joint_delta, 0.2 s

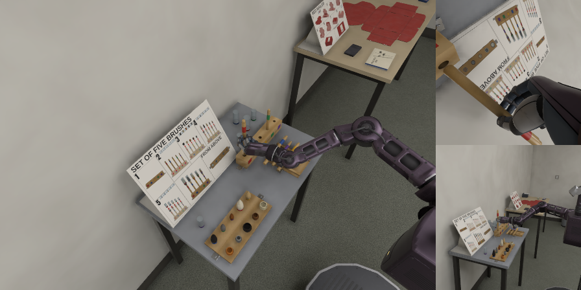R joints 98 15 -123 79 -11 -49 39, 723 -12 170, 93 -37 -2, 37 93 1, 10, tips 13 29 104, 20 51 105, 5 52 105, -8 34 48, -18 35 44. Torso joints 525. Base. Camera 212 546 1058, 49 -40 -77, -69 -72 -7

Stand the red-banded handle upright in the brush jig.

R498499498498500501498490t502514495i499493498m499494497r500501499l500501500
